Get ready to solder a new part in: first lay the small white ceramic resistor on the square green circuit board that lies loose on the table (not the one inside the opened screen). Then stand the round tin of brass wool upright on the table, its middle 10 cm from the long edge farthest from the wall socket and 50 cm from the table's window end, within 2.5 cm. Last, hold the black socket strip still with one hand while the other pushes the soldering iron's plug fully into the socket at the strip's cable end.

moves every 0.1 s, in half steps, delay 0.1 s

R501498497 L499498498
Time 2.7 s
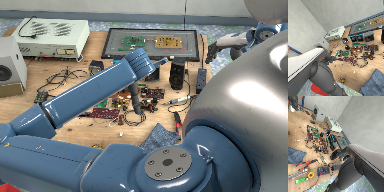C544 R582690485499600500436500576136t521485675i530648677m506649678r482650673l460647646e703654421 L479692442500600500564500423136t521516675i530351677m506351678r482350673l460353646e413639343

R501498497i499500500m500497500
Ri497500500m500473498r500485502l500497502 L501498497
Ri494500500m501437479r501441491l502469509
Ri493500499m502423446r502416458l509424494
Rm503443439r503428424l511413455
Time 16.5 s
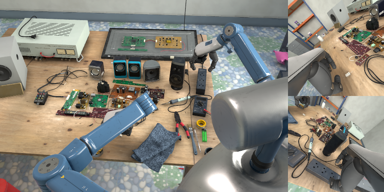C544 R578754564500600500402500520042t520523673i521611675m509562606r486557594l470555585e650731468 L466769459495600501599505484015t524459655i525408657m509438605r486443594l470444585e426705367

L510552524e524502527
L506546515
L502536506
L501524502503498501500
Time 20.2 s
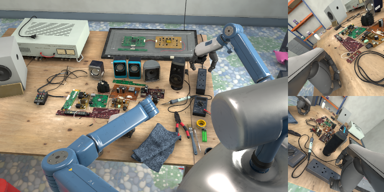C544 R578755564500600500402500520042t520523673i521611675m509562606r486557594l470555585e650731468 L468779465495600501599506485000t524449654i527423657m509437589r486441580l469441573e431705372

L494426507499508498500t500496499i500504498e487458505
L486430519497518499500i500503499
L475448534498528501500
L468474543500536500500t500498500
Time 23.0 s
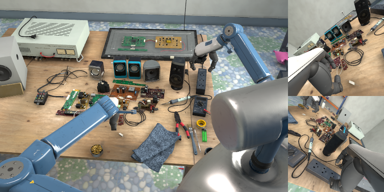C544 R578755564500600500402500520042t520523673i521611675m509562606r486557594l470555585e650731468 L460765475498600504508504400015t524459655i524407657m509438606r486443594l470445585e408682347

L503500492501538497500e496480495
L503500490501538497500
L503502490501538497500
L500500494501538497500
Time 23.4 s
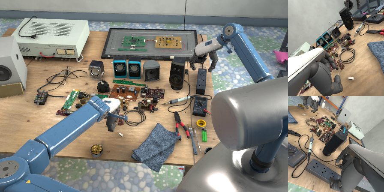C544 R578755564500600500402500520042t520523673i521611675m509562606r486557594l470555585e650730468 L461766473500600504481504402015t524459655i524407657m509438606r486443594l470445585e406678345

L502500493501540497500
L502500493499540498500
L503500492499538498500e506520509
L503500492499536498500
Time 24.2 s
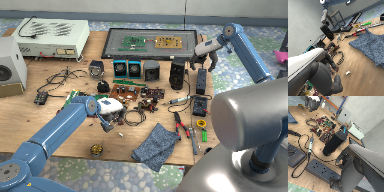C544 R578755564500600500402500520042t520523673i521611675m509562606r486557594l470555585e650731468 L462766471503600505436506423015t524459655i524407657m509438606r486443594l470445585e407682345

L500498500
hold
L501500497
L507510491
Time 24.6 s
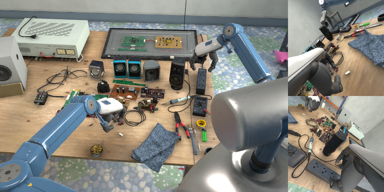C544 R578755564500600500402500520042t520523673i521611675m509562606r486557594l470555585e650731468 L462767471503600504436505424015t524459655i524407657m509438606r486443594l470445585e407682345

L516526485
L522540480e504514505
L526548479
L522548480
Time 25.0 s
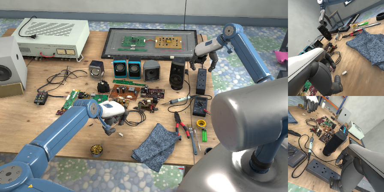C544 R578755564500600500402500520042t520523673i521611675m509562606r486557594l470555585e650731468 L465771469503600504436505424015t524459655i524407657m509438606r486443594l470445585e407684345

L516544485
L504532494
L501522497
L499512498
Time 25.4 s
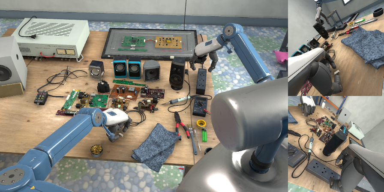C544 R578755564500600500402500520042t520523673i521611675m509562606r486557594l470555585e650731468 L468780466503600504436505424015t524459655i524407657m509438606r486443594l470445585e408688345

L501506497
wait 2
L501504497
L501502497t500499501i500502500
Lt500496501i501505500
hold
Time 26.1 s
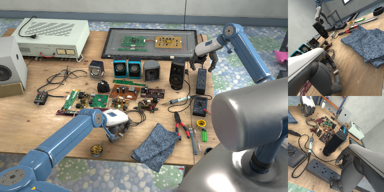C544 R578755564500600500402500520042t520523673i521611675m509562606r486557594l470555585e650731468 L468781466503600504436505424015t524459654i524408657m509438606r486443594l470445585e408689345

Li501505500
Lt500498500i500505500
Lt500498500i500505500
Lt500498500i500505500
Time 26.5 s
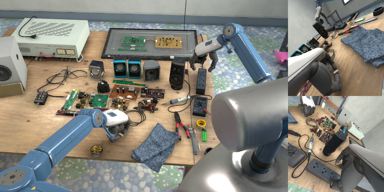C544 R578755564500600500402500520042t520523673i521611675m509562606r486557594l470555585e650731468 L468781466503600504436505424008t524456654i525413657m509438605r486443594l470445585e408689345

Lt500497500i500505500
Lt500497500i500505500
Lt500496500i500505500
Lt500496501i500505501
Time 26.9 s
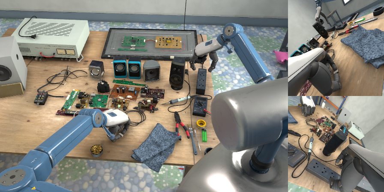C544 R578755564500600500402500520042t520523673i521611675m509562606r486557594l470555585e650731468 L468781466503600504436505424003t524453654i526418656m509438605r486443594l470445585e408689345

Lt500496501
Lt500496500i500505500
Lt500500499i500501499
Lt501498498i501503498m500500498r500500497l500499498
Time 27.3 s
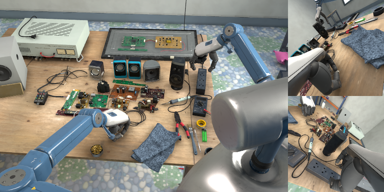C544 R578755564500600500402500520042t520523673i521611675m509562606r486557594l470555585e650731468 L468781466503600504436506424000t524449655i526422657m509439605r486443594l470445585e408689345

Lt501496497i501505497m500501495r500500496l501500496
Lr500500496l501499496
Lt501495498i501505498m500500495r500500496l501499496
Lt501495499m500500495r500500496l501499496
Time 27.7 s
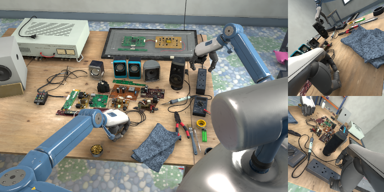C544 R578755564500600500402500520042t520523673i521611675m509562606r486557594l470555585e650731468 L468781466503600504436505424000t524449653i526423656m509439601r486443590l470445581e408689345

Lr500499496
Lm500500496r500499496l500499497
Lm500500496r500499496l500499497
L499498498t500496499m500500496r500499496l500499497
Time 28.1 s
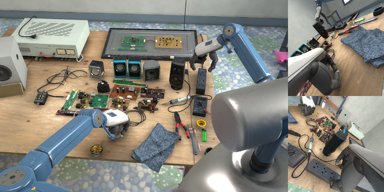C544 R578755564500600500402500520042t520523673i521611675m509562606r486557594l470555585e650731468 L468781466503600504436505424000t525448654i527423656m509439596r486442586l470443577e408689345

L501496497i500504499m500499496r500499496l500499497
L501492497t500497499m500499497
L499486498t501497499m500498498r499498498l500499498
L499480498i501503498m500498498l500499499
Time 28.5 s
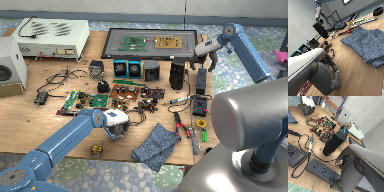C544 R578755564500600500402500520042t520523673i521611675m509562606r486557594l470555585e650731468 L468781466503600504436505424000t524448654i526423657m509438591r486441581l469442573e408689344

L499476498m500499499r499498499
L499474498e500486504
L499468498m500500501l501500501
L500456500
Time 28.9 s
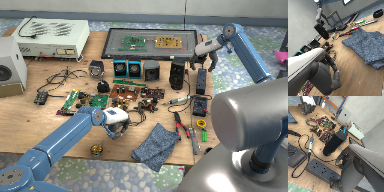C544 R578755564500600500402500520042t520523673i521611675m509562606r486557594l470555585e650731468 L468777466503600504436505424000t525449654i527423656m509436589r486439580l469441572e407686344

L499442503499498498500i500503499r500500501
L489438515499492498500m500500501
L474448536500484500500e505466524
L460466557498476501500
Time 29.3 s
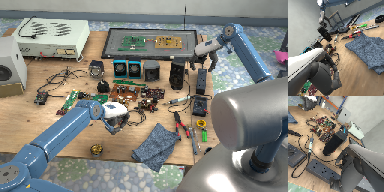C544 R578755564500600500402500520042t520523673i521611675m509562606r486557594l470555585e650731468 L467767467504600504437506422000t525449654i526423657m509436590r486440581l469441573e406681344

L451484571498470501500
L447494577500466500500
L444496580501464502500e528492554
L444496580501462502500e531486557
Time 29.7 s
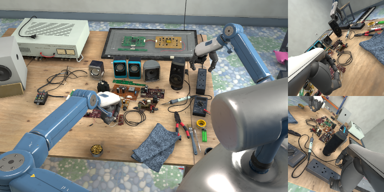C544 R578755564500600500402500520042t520523673i521611675m509562606r486557594l470555585e650731468 L458763481503600503454504411000t525449654i526423657m509436591r486440581l469441573e409677351

L444496580501464504500e535490561
L444498580503464503500e537494556
L444500580504464505500
L443500579504466505500
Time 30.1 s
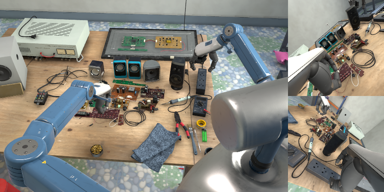C544 R578755564500600500402500520042t520523673i521611675m509562606r486557594l470555585e650731468 L447763498503600502477503403000t525449654i526423657m509436591r486440581l469441573e416675362

L446504575501468504500
L450512569501474504500
L458520562504484505500e558530565
L465526548
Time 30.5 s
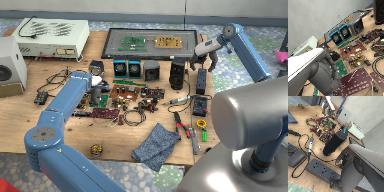C544 R578755564500600500402500520042t520523673i521611675m509562606r486557594l470555585e650730468 L436764514502600502499502400000t525449654i526423657m509436591r486440581l469441573e426677375

L474524536
L485516521
hold
L497502499
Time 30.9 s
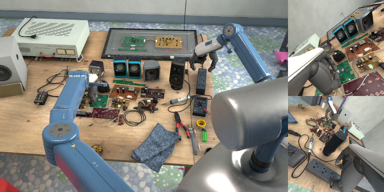C544 R578755564500600500402500520042t520523673i521611675m509562606r486557594l470555585e650731468 L430768522501600503501503400000t525449654i526423657m509436591r486440581l469441573e434683383

hold
hold
hold
hold
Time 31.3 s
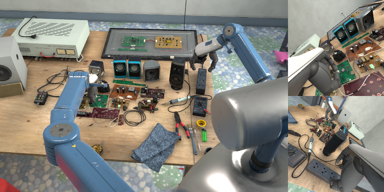C544 R578755564500600500402500520042t520523673i521611675m509562606r486557594l470555585e650731468 L430769522500600504501504400000t525449654i526423657m509436591r486440581l469441573e434683382

L503496497
hold
hold
hold
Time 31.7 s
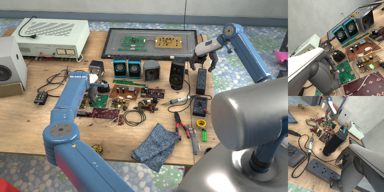C544 R578755564500600500402500520042t520523673i521611675m509562606r486557594l470555585e650731468 L430769522500600504502504400000t525449654i526423657m509436591r486440581l469441573e434683382

L507514497
L516530496
L520544496
L514542499
L510536498
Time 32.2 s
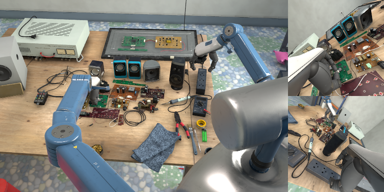C544 R578755564500600500402500520042t520523673i521611675m509562606r486557594l470555585e650731468 L432774522500600504501504400000t525449654i526423657m509436591r486440581l469441573e435686383

L506524498
L501510497
hold
hold
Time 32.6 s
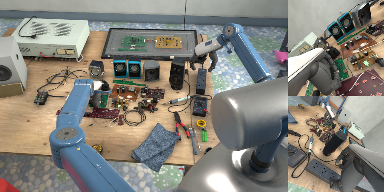C544 R578755564500600500402500520042t520523673i521611675m509562606r486557594l470555585e650731468 L433780522500600504501504400000t525449654i526423657m509436591r486440581l469441573e437690384

Lt500498499
Lt500499500i500501500
Lt500501500i500499500
hold
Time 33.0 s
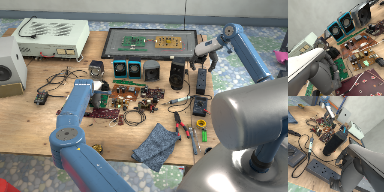C544 R578755564500600500402500520042t520523673i521611675m509562606r486557594l470555585e650731468 L433780522500600504502504400000t524449654i526423657m509436591r486440581l469441573e437690384

Lt500501500i500499500
Lt500501500i500498500
Lt500503500i499496500
Lt500508501i498490500m500500503r500501502l500501502
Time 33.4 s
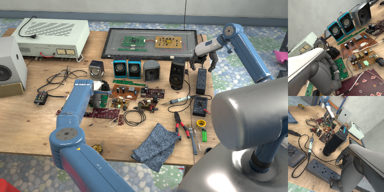C544 R578755564500600500402500520042t520523673i521611675m509562606r486557594l470555585e650731468 L433781522500600504502504400000t524450654i526421656m509436591r486440581l469441573e437690384

Lt500510501i498488500m500499505r500500505l499500504
Lt500509501i498489500m500502509r500500506l501503507
Lt500507501i499497500m500500508r500501506l500501505
Lt500504500i500502500m500501507r500501503l502503505
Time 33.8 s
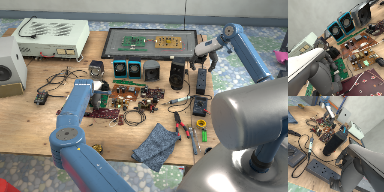C544 R578755564500600500402500520042t520523673i521611675m509562606r486557594l470555585e650731468 L433780522500600504502504400014t524458654i525409656m509436596r486440586l469442577e437690384

Lm500500506r500500503l501502504
Lt500501500r500500503l501501504
Lt500498500r500502505
Lt500497500i500501500r500502503
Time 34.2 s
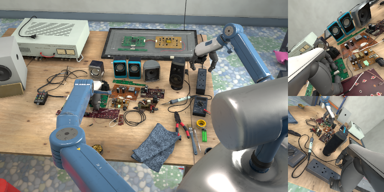C544 R578755564500600500402500520042t520523673i521611675m509562606r486557594l470555585e650731468 L433781522500600504502504400016t524461654i525411656m509438605r486441590l470445583e437690384

Lt501493499i501504498m500500497r500501499l501500498
Lt501491498i502508497m500501495r500500496l501499496
L501488497t501491498r500500496
L501472497t500494498i500506498m500500495r500500496l501499496e502484506
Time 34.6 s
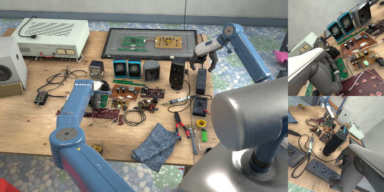C544 R578755564500600500402500520042t520523673i521611675m509562606r486557594l470555585e650731468 L433781522500600504502504400008t525455653i526414655m509438602r486442591l470444582e437690384

L500452496t499503502i498494503m500500503r500500503l500500503
L500440494m500500503r500500503l500502504
L500448489m500501505
L499472492m499500503r500500502l500500502
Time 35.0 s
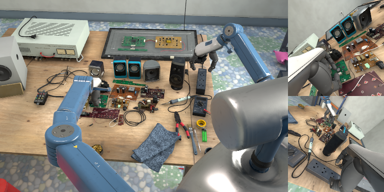C544 R578755564500600500402500520042t520523673i521611675m509562606r486557594l470555585e650731468 L433773522500600504502504400006t525453654i525413656m509439602r486443591l470444583e434684382

Lm499499503
hold
L501490497m500499501r500500501
L500476496
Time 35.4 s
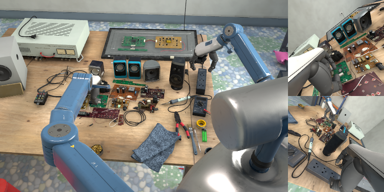C544 R578755564500600500402500520042t520523673i521611675m509562606r486557594l470555585e650731468 L433770521500600504502504400009t524455654i525411657m509439605r486443593l469444585e433682381

L499460487
L497450467
L496444446
L493444434500500500500e447454443
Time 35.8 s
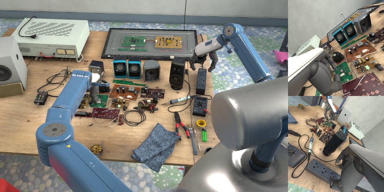C544 R578755564500600500402500520042t520523673i521611675m509562606r486557594l470555585e650731468 L433764519499600504502504400009t524455654i525411657m509438605r486443594l469444585e429678378

L495450438e457458452
L497462449
L499476466
hold
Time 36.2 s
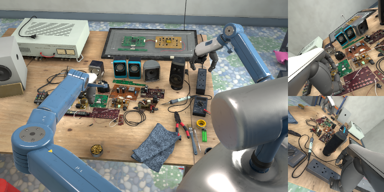C544 R578754564500600500402500520042t520523673i521611675m509562606r486557594l470555585e650730468 L432754507499600505502505400009t524455654i525411657m509438605r486443594l469444585e418668367

L500496494
hold
hold
R501496497
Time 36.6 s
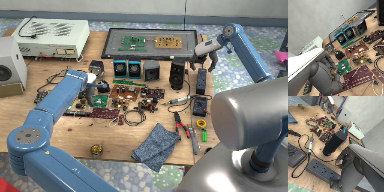C544 R578755564500600500402500520042t520523673i521611675m509562606r486557594l470555585e650730468 L432753505499600504502504400009t524455654i525411657m509438605r486443594l469444585e417667365

Lt500503504i500499502m500500503
Lt500514515i499481517m499496525
Lt501532522i501460522m497469557
Lt500548517i506449515m497438566
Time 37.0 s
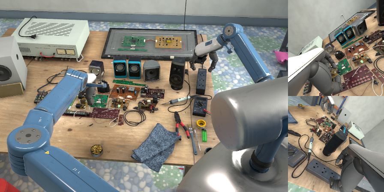C544 R578755564500600500402500520042t520523673i521611675m509562606r486557594l470555585e650731468 L432753505499600504502504400023t524464664i524399669m508438621r486443594l469444585e417667365

Lt500543507i509462503m498429545
Lt497529499i508482499m503449516
Li504494499m503475501
Lm503484499
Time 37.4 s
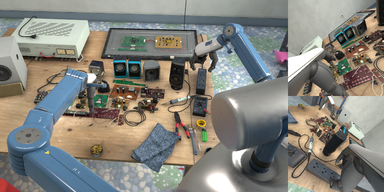C544 R578755564500600500402500520042t520523673i521611675m509562606r486557594l470555585e650730468 L432753505500600504502504400134t523513676i533352677m507364678r486443594l469444585e417667365

Lm501489500
Lt499497501i501502500m501500500
L503498486500496500500t499493501i500505501m500509500
L508496465500490500500t499490501i500508501m500512500
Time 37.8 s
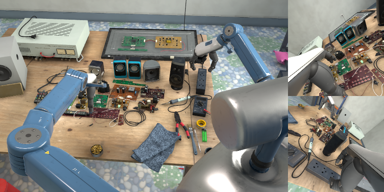C544 R578755564500600500402500520042t520523673i521611675m509562606r486557594l470555585e650730468 L432753505500600504502504400136t522514676i534354678m509355678r486443594l469444585e417667365

L512496437500480500500t500488500i500510500m500511500
L517496412497472499500i500511500m500510500
L521498397497468497500t500495499i500510500m500511500e468472442
Re494500502 L523500390495466498500t500498498i500510500m500511500e470478441
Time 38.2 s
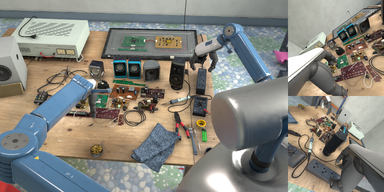C544 R578755564500600500402500520042t520523673i521611675m509562606r486557594l470555585e650730468 L434753491499600504517504402111t521500677i533366678m509369678r486443594l469444585e412662357

L522500388495466498500t500495500i500510500m500510500e474484446
L525500389493468498500t500491500i500510500m500505500
L523510390493470498500t500490500i500504500m500503500
L521514397493476498500t500499500i501500500
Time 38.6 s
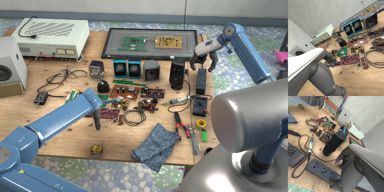C544 R578755564500600500402500520042t520523673i521611675m509562606r486557594l470555585e650731468 L439753469499600503540503408093t521494677i533379678m509380678r486443594l469444585e405659343

L517522403493482498500t500494501i500503500m500505500r500500498l501500498e485506461
L518534411t500499500i500502500m500501500r499500500l501500500e488512464
Re494498502 L517536424496496500500t500496500e489516468
L512536439t500498499m500498500r500500501
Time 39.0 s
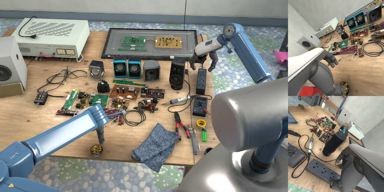C544 R578755564500600500402500520042t520523673i521611675m509562606r486557594l470555585e650731468 L443758451500600502550502413085t521488677i534381678m509383678r486443593l470444584e401660333

L506518461t500494500i500504500m500503500r500500499l500500499
Lt501486500i500508500m500507499r500500496l500500496
L500502496t500499500i500499500m500499500r500500501l500501500
L500498500497500499500t500504500r500500502
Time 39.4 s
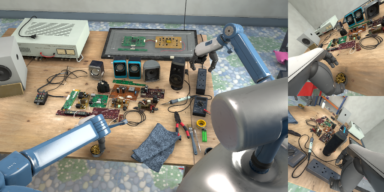C544 R578755564500600500402500520042t520523673i521611675m509562606r486557594l470555585e650731468 L444762444500600501550501414072t522479677i533386678m509386677r486443591l469444582e399664328

Ll501500502
hold
L500502496
L497514486
